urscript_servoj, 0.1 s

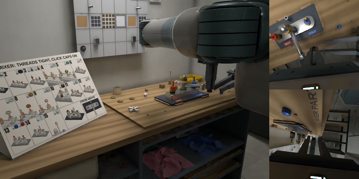R joints 49 80 -78 111 -22 44 -104, 464 -278 75, 15 93 -35, -99 16 -1, 36. L joints 87 -12 -91 86 -93 89 -94, 474 -221 89, 0 0 -100, -21 -98 0, 12. Torso joints 659. Base. Camera -225 639 398, 81 -50 -29, -53 -85 0
servoj([0.8530, 1.4044, -1.3560, 1.9408, -0.3911, 0.7598, -1.8185]) # right
rq_move(183) # right
servoj([1.5193, -0.2033, -1.5817, 1.5005, -1.6260, 1.5599, -1.6471]) # left
rq_move(230) # left
set_torso([0.659])
set_base([0.000, 0.000, 0.0000])

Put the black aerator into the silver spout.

servoj([0.8529, 1.3993, -1.3572, 1.9441, -0.3952, 0.7518, -1.8149]) # right
rq_move(255) # left
set_base([0.000, 0.000, -0.0001])
